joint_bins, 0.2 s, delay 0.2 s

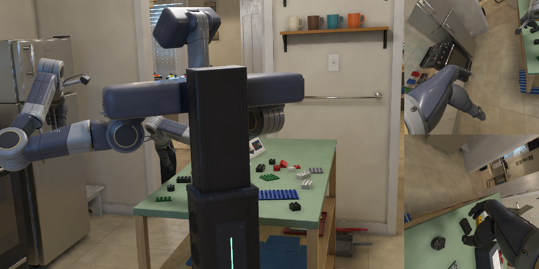R joints -15 64 -32 42 -8 -81 31, 679 -35 894, -1 -36 -93, 100 -4 0, 51, tips 15 13 125, 24 79 126, 6 79 126, -10 40 66, -22 39 60. L joints 84 89 -48 105 87 -96 20, 413 378 1135, 0 0 -100, -100 0 0, 96, tips 15 12 123, 21 -106 124, 4 -106 125, -13 -107 122, -28 -104 102. Torso joints 550. Base. Camera -1245 380 1426, 94 -28 -20, -29 -96 -5

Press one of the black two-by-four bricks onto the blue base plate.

139 121 139 130 130 140 147 120 127 118 130 129 136 130 128 135 130 128 128 131 128 128 130 128 128 128 128 128 128 128 255 128 128 128 128 128 128 128 128 128 128 128 128 128 128 128 128 128 128 128
